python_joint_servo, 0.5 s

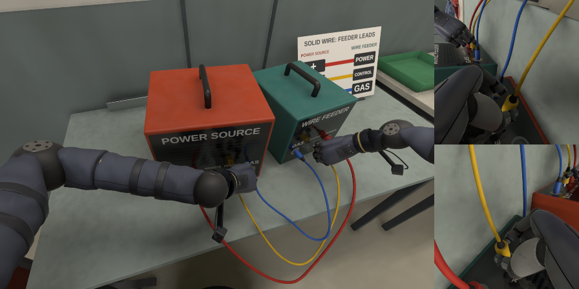R joints 72 77 -96 92 124 -39 -140, 534 -397 64, 73 0 -69, -32 88 -35, 7, tips 17 30 124, 16 60 126, 6 45 63, -10 43 56, -22 42 51. L joints 72 15 -103 113 22 -61 16, 445 -94 70, 61 12 -78, -6 99 10, 6, tips 16 -32 124, 15 -62 125, 7 -45 63, -10 -43 56, -22 -41 51. Torso joints 697. Base. Head -6 49. Camera 128 -8 606, 66 -6 -75, -10 -100 0
right.servo_j([1.263, 1.351, -1.681, 1.614, 2.165, -0.682, -2.452])
right.gripper.move(0.007)
right.move_thumb(0.017, 0.030, 0.124)
right.move_index(0.016, 0.060, 0.126)
right.move_middle(0.006, 0.045, 0.063)
right.move_ring(-0.010, 0.043, 0.056)
right.move_little(-0.022, 0.042, 0.051)
left.servo_j([1.265, 0.255, -1.795, 1.976, 0.392, -1.071, 0.275])
left.gripper.move(0.006)
left.move_thumb(0.016, -0.032, 0.124)
left.move_index(0.015, -0.062, 0.125)
left.move_middle(0.007, -0.045, 0.063)
left.move_ring(-0.010, -0.043, 0.056)
left.move_little(-0.022, -0.041, 0.051)
torso.move(0.697)
base.move(0.000, 0.000, 0.000)
head.move(-0.099, 0.850)

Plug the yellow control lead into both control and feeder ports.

right.servo_j([1.262, 1.350, -1.680, 1.611, 2.166, -0.683, -2.455])
right.gripper.move(0.000)
right.move_thumb(0.019, 0.060, 0.112)
right.move_index(0.021, 0.029, 0.110)
right.move_ring(-0.011, 0.043, 0.055)
right.move_little(-0.021, 0.041, 0.051)
left.servo_j([1.257, 0.260, -1.799, 1.965, 0.383, -1.054, 0.272])
left.gripper.move(0.000)
left.move_thumb(0.019, -0.061, 0.112)
left.move_index(0.021, -0.033, 0.111)
left.move_little(-0.021, -0.041, 0.051)
base.move(0.000, 0.000, 0.001)
